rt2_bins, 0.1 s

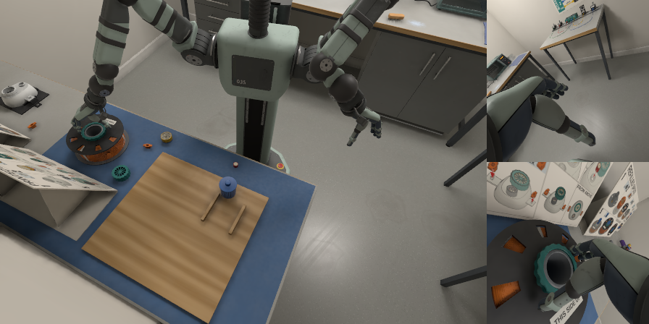R 372 -535 904, -1 1 -100, 35 -94 -1, 81, tips 14 -15 101, 17 90 104, 3 94 103, -11 94 100. L 330 378 1041, 25 16 -96, 54 -84 0, 81, tips 13 10 103, 18 -89 104, 3 -89 105, -11 -90 102. Base. Camera 900 117 1631, -57 -10 -82, -20 98 2

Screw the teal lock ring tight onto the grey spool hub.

0 128 128 128 129 128 167 0 128 128 128 128 129 127 128 128 128 128 128 128 128 128 128 128 128 128 0 128 128 128 128 128 128 128 128 128 128 128 128 128 128 128
